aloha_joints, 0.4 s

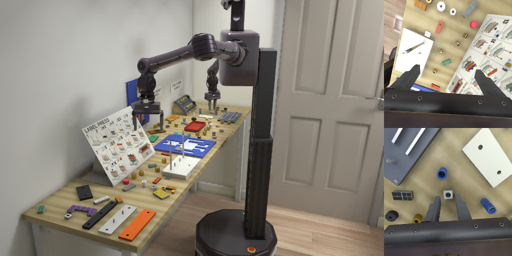R joints 75 104 -131 86 -34 7 -44, 154 -616 40, 0 0 -100, 88 48 0, 28. L joints 116 60 -133 97 -69 10 33, 473 373 232, 0 0 -100, 100 0 0, 110. Torso joints 902. Base. Camera 224 1854 766, 3 -94 -34, -100 -3 1
[2.028, 1.053, -2.316, 1.689, -1.208, 0.179, 0.582, 1.00, 1.302, 1.813, -2.285, 1.509, -0.598, 0.116, -0.764, 0.26, 0.902, 0.000, 0.000, 0.000]

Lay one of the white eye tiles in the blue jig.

[2.043, 1.052, -2.326, 1.694, -1.208, 0.184, 0.584, 1.00, 1.175, 1.734, -2.276, 1.480, -0.476, 0.145, -0.685, 0.26, 0.900, 0.000, 0.000, 0.000]
